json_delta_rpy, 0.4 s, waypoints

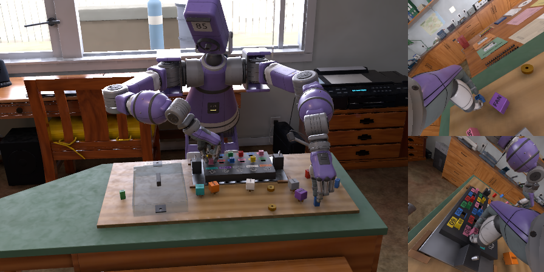R 501 -51 912, 0 1 -100, 4 100 1, 4, tips 15 35 124, 16 63 126, 7 44 63, -10 43 56. L 755 260 899, 0 -1 -100, -100 -3 0, 7, tips 15 -31 124, 15 -62 125, 7 -43 74, -10 -41 66. Base. Camera 1890 -152 1633, -91 5 -41, 7 100 -2

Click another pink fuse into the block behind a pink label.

{"right": {"position": {"x": 10.6, "y": -20.5, "z": 48.7}, "rotation": {"roll": 0.0, "pitch": 0.0, "yaw": -4.9}, "grip": 0.13, "thumb": {"thumb_x": 0.1, "thumb_y": -7.3, "thumb_z": -0.1}, "index": {"index_x": -0.8, "index_y": 5.2, "index_z": -0.9}, "middle": {"middle_x": 0.0, "middle_y": -1.0, "middle_z": 5.0}, "ring": {"ring_x": 0.0, "ring_y": -2.0, "ring_z": 4.0}}, "left": {"position": {"x": 0.1, "y": 0.3, "z": -6.7}, "rotation": {"roll": 0.2, "pitch": 0.1, "yaw": 0.1}, "grip": 0.00, "thumb": {"thumb_x": 0.1, "thumb_y": -6.1, "thumb_z": 0.0}, "index": {"index_x": 1.3, "index_y": 7.7, "index_z": 0.1}, "middle": {"middle_x": 0.0, "middle_y": -0.1, "middle_z": 0.2}, "ring": {"ring_x": 0.0, "ring_y": -0.2, "ring_z": -0.1}}, "base": {"forward": 0.2, "left": -0.1, "turn_left": 0.0}}
